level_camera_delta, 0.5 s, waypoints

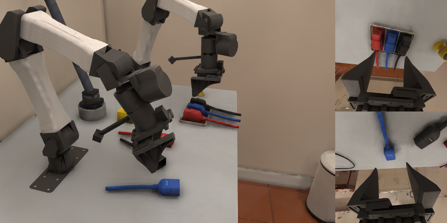R -28 458 584, 51 86 -2, -1 4 100, 75. L 116 453 993, 6 100 -5, 30 3 95, 75. Camera 1358, 1 48 88, 100 -2 0

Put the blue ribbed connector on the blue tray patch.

R500500500500500500499 L482485517502500502500
